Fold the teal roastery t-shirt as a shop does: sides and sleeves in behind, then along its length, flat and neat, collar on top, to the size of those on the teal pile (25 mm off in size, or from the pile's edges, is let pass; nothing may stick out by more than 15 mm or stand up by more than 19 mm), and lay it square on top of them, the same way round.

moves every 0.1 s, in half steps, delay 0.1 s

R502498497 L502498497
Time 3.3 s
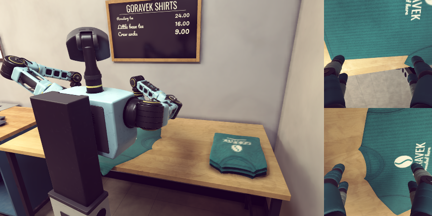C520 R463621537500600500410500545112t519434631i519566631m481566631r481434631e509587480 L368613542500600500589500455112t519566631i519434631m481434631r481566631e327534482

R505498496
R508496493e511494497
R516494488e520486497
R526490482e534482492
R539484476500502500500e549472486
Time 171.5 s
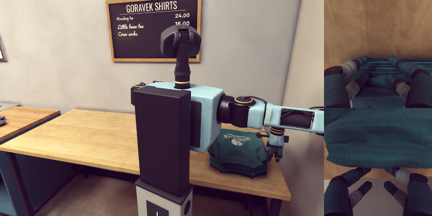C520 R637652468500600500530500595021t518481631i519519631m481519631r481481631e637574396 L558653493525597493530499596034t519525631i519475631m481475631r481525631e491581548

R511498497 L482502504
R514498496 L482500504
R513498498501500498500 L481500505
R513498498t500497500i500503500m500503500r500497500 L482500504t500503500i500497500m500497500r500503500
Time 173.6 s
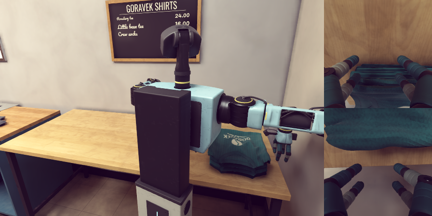C520 R645648468501600500530500595056t518464631i519536631m481535631r481465631e636573394 L550650496524597493530499595067t519542631i519459631m481459631r481541631e483577550

R497458505t500494500i500506500m500506500r500494500 L504456500502500508500t500505500i500494500m500494500r500506500
R496458507t500495500i500506500m500506500r500494500 L507456499502500508500t500505500i500494500m500494500r500506500
R493460508499500502500t500494500i500506500m500506500r500494500 L508456498502500508500t500505500i500495500m500495500r500505500
R493460508t500495500i500506500m500506500r500494500 L510458499502500508500t500505500i500494500m500494500r500506500
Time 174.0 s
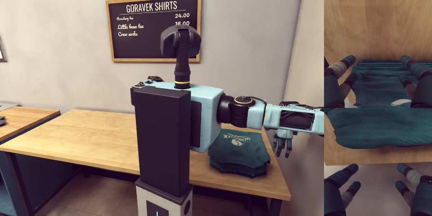C520 R645641469499600500530500595068t518457631i519542631m481542631r481458631e636573394 L551642496520598495530499595079t519548631i519452631m481453631r481548631e485573550

R492462510501500503500t500494500i500506500m500506500r500494500 L511460497502500508500t500505500i500495500m500495500r500505500
R491464509501500503500t500494500i500506500m500506500r500494500 L513460498502500508500t500505500i500494500m500494500r500506500
R489466512501500503500t500495500i500506500m500506500r500494500 L516462495502500508500t500505500i500495500m500495500r500505500
R485468515500500504500t500494500i500506500m500507500r500494500 L521462496502500508500t500505500i500494500m500494500r500506500
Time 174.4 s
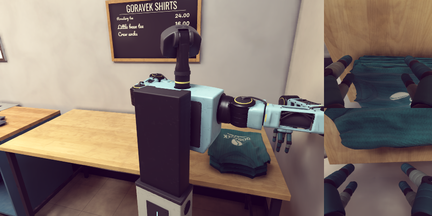C520 R644635470498600501530500595082t518450631i519549631m481549631r481451631e636572394 L553635496514599496530499595091t519554631i519446631m481447631r481554631e489570549

R481468517t500495500i500506500m500506500r500494500 L524464493502500508500t500504500i500495500m500495500r500505500
R479470518500500504500t500494500i500506500m500506500r500493500 L527464492502500508500t500505500i500494500m500494500r500506500
R475470520501500503500t500495500i500506500m500505500e504486518 L530464491502500505500t500504500
R472470521503500504500t500494500i500507500m500507500r500493500e504486518 L533466491503500506500t500505500i500495500m500494500r500505500
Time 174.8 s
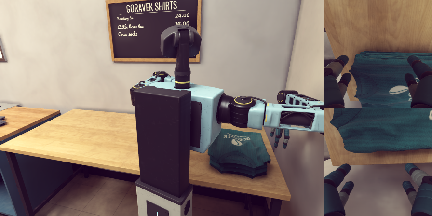C520 R642629473496600501530501595096t518444632i519556632m481556631r481444631e637571397 L557629495509600498530499595104t519560631i519440631m481440631r481560631e496566547

R469472524e505484524 L535468490502500505500t500504500i500496500r500504500
R466474524503500504500t500495500i500506500m500506500r500494500 L536470488502500508500
R465476526t500496500m500505500 L539472487
R465478526500500504500m500503500r500497500 L541474488502500505500
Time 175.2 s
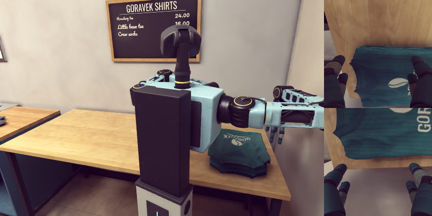C520 R637625477494600502530500595110t518437631i519563631m481563631r481437631e638568400 L564623493505600499530499595112t519566631i519434631m481434631r481566631e503563544

R467482523 L535478490502500505500
R470486520501500503500 L530482491502500505500
R478490515 L520486493
R483494509 L513492493
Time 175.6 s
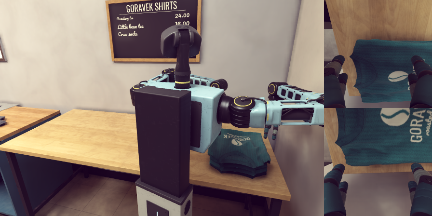C520 R632622482492600502530501595112t518434631i519566631m481566631r481434631e639567404 L570619492500600500530500595112t519566631i519434631m481434631r481566631e510562539

L506496497
L501498498
hold
hold
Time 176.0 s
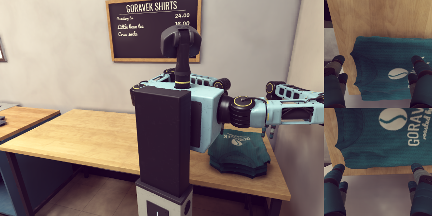C520 R630621483492600502530500595112t518434631i519566631m481566631r481434631e640566406 L573618491500600500530500595112t519566631i519434631m481434631r481566631e512561538

R497494501501500503500 L496496503
R496490503502500505500 L496492507
R493482505502500508500 L497484514
R492476507503500511500 L496476520
R491468509504500514500 L494468527
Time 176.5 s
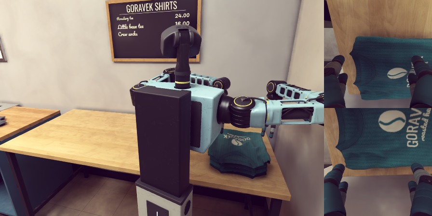C520 R630620483489599503530500595112t518434631i519566631m481566631r481434631e640566406 L572617492500600500530500595112t519566631i519434631m481434631r481566631e511561538

R490464510505500516500 L494464531
R489462512505500519500 L495462534
R487462511505500519500 L494462536
R487462511505500519500 L492462535
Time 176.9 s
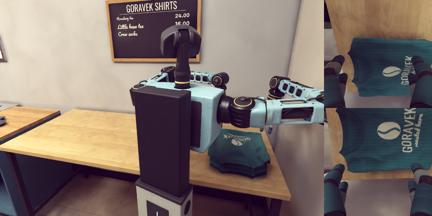C520 R628614485480598505530501595112t518434631i519566631m481566631r481434631e640565406 L572612497500600500530500595112t519566631i519434631m481434631r481566631e508559540

R487460511505500519500 L492462535
R487460511505500519500 L494460536
R486462513505500519500 L495460534
R489464512505500516500 L494464531
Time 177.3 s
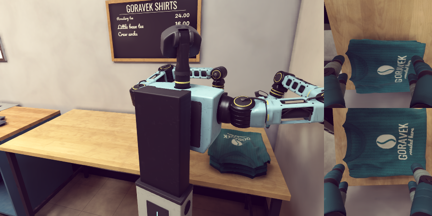C520 R626607487469595509530501595112t518434631i519566631m481566631r481434631e640564407 L571605504500600500530500595112t519566631i519434631m481434631r481566631e505556541

R490468510503500515500 L494470527
R492476507503500511500e500490504 L496478520
R493484505502500508500 L495484513
R495492502 L496490507
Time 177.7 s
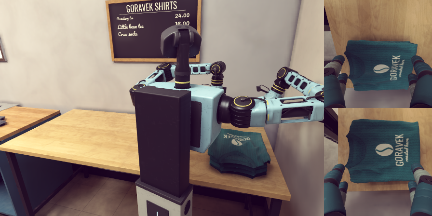C520 R624602490460591511530502595112t518434631i519566631m481566631r481434631e640563408 L571600509500600500530500595112t519566631i519434631m481434631r481566631e503554542

hold
hold
hold
R497500498t500502500i500498500m500498500r500502500 L497502496t500498500i500502500m500502500r500498500
R496502495t500506502i500490503m500490503r500510503 L498502495t500494502i500510503m500510503r500490503
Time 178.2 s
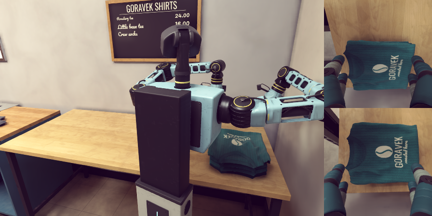C520 R624601490459590511530502595112t518434631i519566631m481566631r481434631e640563408 L571598510500600500530500595112t519566631i519434631m481434631r481566631e502554542

R495504493t500504500i500496500m500496500r500504500 L499506490499500497500t500496500i500505500m500505500r500496500
R492508489t500503499i500497499m500497499r500503499 L500510488500500496500t500497499i500504499m500504499r500497499
R492512486m500499498r500501498 L500514484498500495500t500498499i500502499m500501499r500499499
R489516483t500503499i500498499m500497499r500503499 L501518478498500492500t500497499i500503499m500503499r500497499
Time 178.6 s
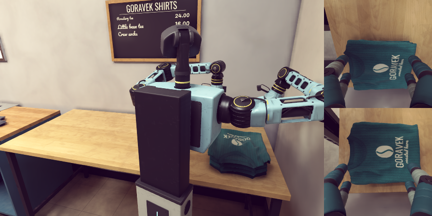C520 R624602489459590511530502595105t518439632i519560632m481560632r481440632e640563407 L571599508501600500530500595104t519561632i519440632m481440632r481560632e502554542

R488522480t500504500i500496500m500496500r500505500 L501522473498500492500t500495500i500505500m500504500r500496500
R488526477t500505500i500496500m500495500r500505500 L502526471497500489500t500495500i500505500m500504500r500496500
R488528477t500505500i500496500m500495500r500505500 L501530469497500489500t500495500i500505500m500505500r500496500
R488528477t500505500i500496500m500495500r500505500 L501532469497500489500t500495500i500505500m500505500r500496500
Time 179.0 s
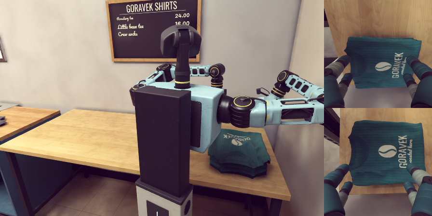C520 R622606486459590511530502595097t518443631i519557631m481557631r481444631e639565404 L572603504506600499530499595095t519556631i519445631m481444631r481557631e503556542

R488528477t500505500i500496500m500495500r500505500 L503532470497500489500t500495500i500505500m500505500r500496500
R488530477t500505500i500491500m500495500r500505500 L503532470497500489500t500495500i500505500m500505500r500496500
R488530477t500505500i500496500m500495500r500505500 L502532471495500488500t500495500i500505500m500505500r500496500
R488530477t500505500i500492500m500495500r500505500 L501534473495500488500t500495500i500505500m500505500r500491500
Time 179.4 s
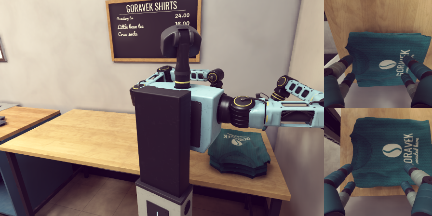C520 R621611482459590511530502595085t518450631i519551632m481551631r481449631e638568400 L573609499512599497530499595083t519550631i519450631m481449631r481552631e503559543

R489530478t500505500i500496500m500495500r500505500 L500534475497500489500t500495500i500505500m500505500r500496500
R490532481t500505500i500491500m500495500r500505500 L500534475497500489500t500495500i500505500m500505500r500496500
R490532481t500505500i500496500m500495500r500505500 L500534475497500489500t500495500i500505500m500505500r500496500
R490532481t500505500i500496500m500495500r500505500 L499536477497500489500t500495500i500505500m500505500r500491500
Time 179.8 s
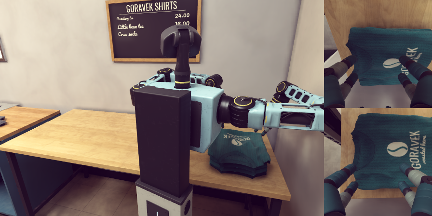C520 R619617478459590511530502595072t518456631i519544632m481545631r481455631e637570396 L574615495519598495530499595072t519544631i519456631m481455631r481546631e503562543

R491532483t500505500i500496500m500495500r500505500 L498536478497500489500t500495500i500505500m500505500r500496500
R491532483t500505500m500495500r500505500 L498536478495500488500t500495500i500505500m500505500r500496500
R492532486t500505500i500496500m500495500r500505500 L500536479495500488500t500495500i500505500m500505500r500496500
R493532484t500505500i500491500m500495500r500505500 L499536481497500489500t500495500i500505500m500505500
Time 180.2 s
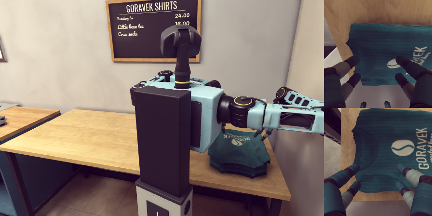C520 R618623475459590511530502595061t518462631i519539632m481540631r481460631e636571393 L575621491525597494530499595060t519538631i519461631m481460631r481541631e503566544

R492532486t500505500i500495500m500495500r500505500 L498536483498500487500t500496500i500505500m500505500r500496500
R492534486499500497500t500505500i500495499m500495500r500505500 L496538482498500487500t500495500i500505500m500505500r500495500e496518503
R493534487t500505500i500495499m500495500r500505500 L497538485497500489500t500495500i500505500m500505500r500495500e496514503
R495534488t500505500i500495500m500490500r500510500 L496538486497500489500t500495500i500505500m500505500r500490500e496518503
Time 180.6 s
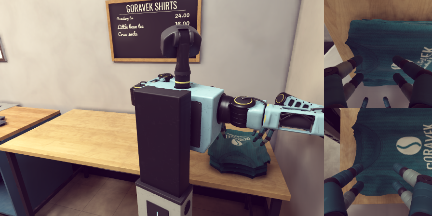C520 R617628473459590511530502595049t518468631i519533631m481534631r481466631e635573391 L575628487532595492530498596049t519532631i519467631m481466631r481536631e502569545

R495534488t500505500i500495500m500495500r500505500 L496538486498500492500t500496500i500505500m500505500r500495500
R494534490t500505500i500495500m500495500r500505500 L496538486498500492500t500495500i500505500m500505500r500494500
R493534492t500505500i500495500m500495500r500505500 L497538489t500495500i500505500m500505500r500494500
R495534493t500505500i500495500m500495500r500505500 L496538491498500495500t500495500i500505500m500505500r500494500
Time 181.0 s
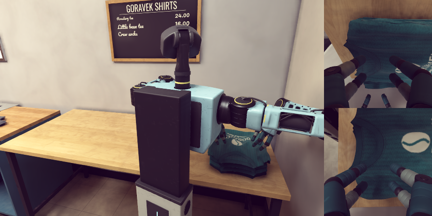C520 R616635471459591511530502595037t518474631i519528631m481528631r481473631e634574390 L575635485536593490530498596038t519526631i519472631m481471631r481529632e502573545

R497532494t500505500i500495500m500495500r500505500 L498536492498500495500t500496500i500505500m500505500r500494500
R497528494t500505500i500495500m500495500r500505500 L496532491498500495500i500505500m500506500r500495500
R496522495i500495500m500495500r500505500 L497526494t500495499i500508498m500508498r500491498
R496518495t500505498i500492498m500492498r500508498 L496520495499500497500t500489497i500516495m500516495r500484495
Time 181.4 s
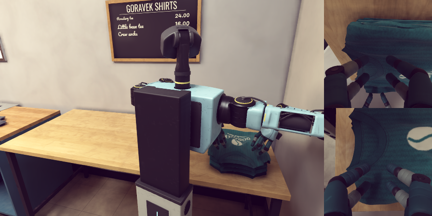C520 R616641470459591511530502595025t518480631i519522631m481522631r481479631e634574390 L575641484539591489530498596027t519521631i519478631m481477631r481522632e502577544

R497512496t500511496i500484494m500484494r500516494 L497514498t500501500i500500501m500501500r500500499
R498506499t500499500i500499500m500499500r500500501 L498508499t500504501i500496501r500505501
Ri500504502m500504502r500496502 L498504499501500498500i500493502
hold
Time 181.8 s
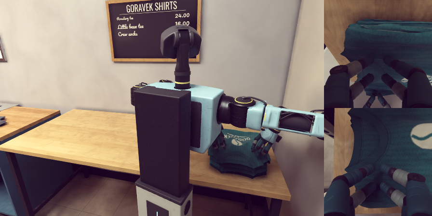C520 R616643470459591511530502595007t518488629i519511628m481511628r481489628e634574390 L575644483540591489529498596018t519518630i519484630m481484630r481516630e502579544

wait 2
Rm500501500r500499500
R498500499 L497500501
R498502499
L497502501
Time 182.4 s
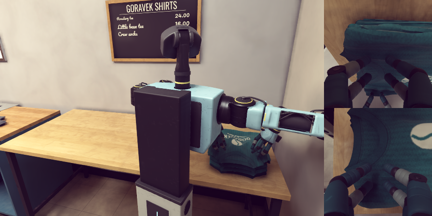C520 R616644470460591511530502595020t518482631i519518631m481518631r481482631e634574390 L575645483541591489530498596023t519520631i519481631m481481631r481520631e502579544

R497502498
R497502498 L497502498
L497502498
R498502499
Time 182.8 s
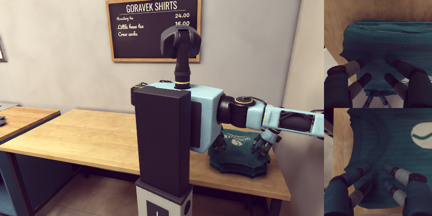C520 R616644470460591511530502595020t518482631i519518631m481518631r481482631e634574390 L575645483541591489529498596023t519520631i519481631m481481631r481520631e502580544

hold
R497502501 L498502499
hold
R497502498
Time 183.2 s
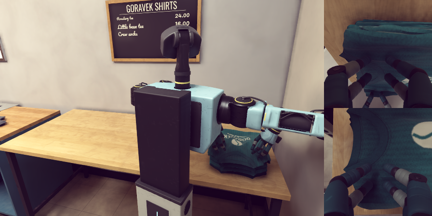C520 R616645470460591511530502595020t518482631i519518631m481518631r481482631e634574390 L575645483541591489529498596023t519520631i519481631m481481631r481520631e502580544

R498502499 L496502500
R498502499
R497502501
L498500499
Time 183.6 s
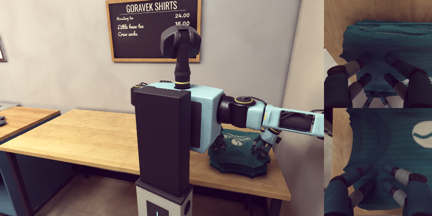C520 R616645470460591511530502595020t518482631i519518631m481518631r481482631e634574390 L575646483541591489530498596023t519520631i519481631m481481631r481520631e502580544

R497502498 L498502499
hold
R496502500 L498502499
R495502502 L501502498
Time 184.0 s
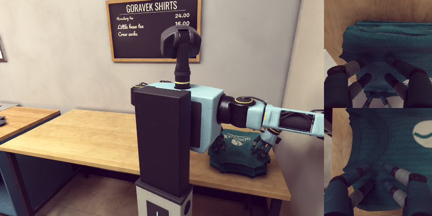C520 R616646470460591511530502595020t518482631i519518631m481518631r481482631e634574390 L575646483541591489529498596023t519520631i519481631m481481631r481520631e502580544

R492502502 L503502499
R490502501 L504502497
R488502500 L504500497
R488502500 L504500497
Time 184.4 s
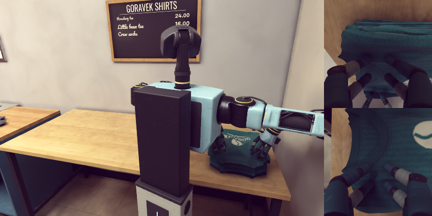C520 R615646470460591511530502595020t518482631i519518631m481518631r481482631e635574391 L576647483541591489530498596023t519520631i519481631m481481631r481520631e503581544

R488500500 L505500498
R487500502 L505502498
R489502503 L505502498
R490502501 L504502497
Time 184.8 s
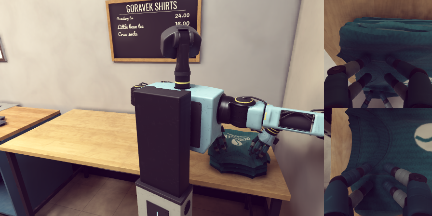C520 R614647470460591511530502595020t518482631i519518631m481518631r481482631e635574391 L577647483541591489530498596023t519520631i519481631m481481631r481520631e504581543

R491502500 L502502497
R493502501 L502502497
R493502501
hold
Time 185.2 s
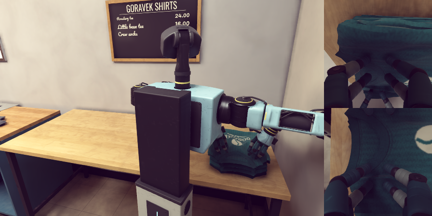C520 R613647471460591511530502595020t518482631i519518631m481518631r481482631e635574391 L578648482541591489530498596023t519520631i519481631m481481631r481520631e505581543

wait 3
R498500499 L498500499
R498502499 L498502499
hold
R498502499 L497504501
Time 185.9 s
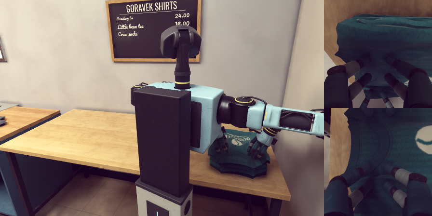C520 R612648471460591511530502595020t518482631i519518631m481518631r481482631e635575392 L578648482541591489529498596023t519520631i519481631m481481631r481520631e505582543

R498502499
hold
R496504500 L498502499
hold
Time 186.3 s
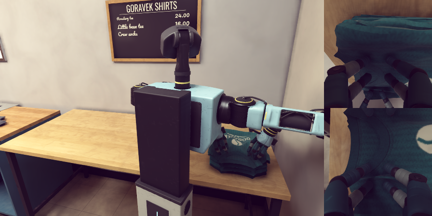C520 R612648471460591511530502595020t518482631i519518631m481518631r481482631e635575392 L578649482541591489530498596023t519520631i519481631m481481631r481520631e505582543

R493504501 L499504497
R493502501
R490502501m500501500 L501500498
R490502501 L501500498
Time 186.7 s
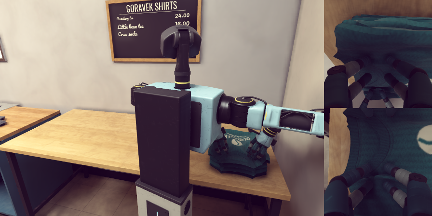C520 R612649471460591511530502595020t518482631i519518631m481518631r481482631e635575392 L578649482541591489530498596023t519520631i519481631m481481631r481520631e505582542

R489500503 Li500499500
R490500501 L501502498
R490500501 Lt499500500
R490502501 L501500498i500499501
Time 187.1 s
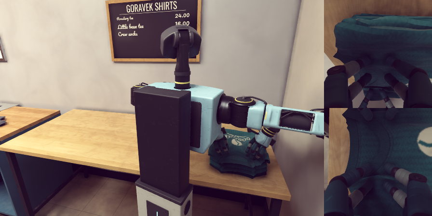C520 R611649471460591511530502595020t518482631i519518631m481518631r481482631e636575393 L579649482541591489530498596023t519520631i519480631m481481631r481520631e505582542

R490502501 L500500500
L500502500
Rm500502501 L500502500
hold
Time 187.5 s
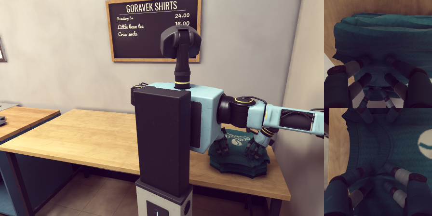C520 R610649472460591511530502595020t518482631i519518631m481518631r481482631e636575393 L579649482541591489530498596024t518520631i519480631m481481631r481520631e506583542

hold
Lt501501501
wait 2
Rm500502501r500499500
Lt500501500i500499500
L498500499
R496498500 L498498499
R496496500r500499500 L498496499
R498494499 L498494499
R498492499m500502501 L498492499
